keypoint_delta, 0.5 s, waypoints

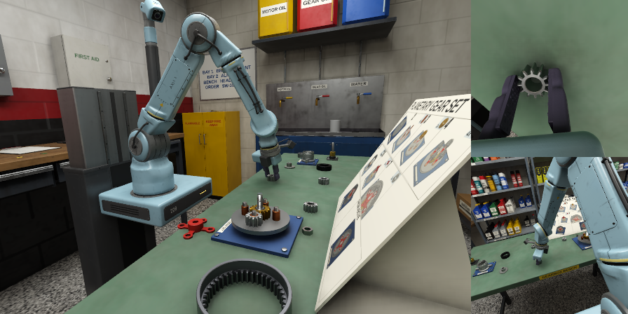R 135 235 810, 22 96 20, 67 0 -75, 32. Camera 256, -1 20 98, 100 3 0

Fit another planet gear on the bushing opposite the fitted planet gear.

R497452478519501477477501526
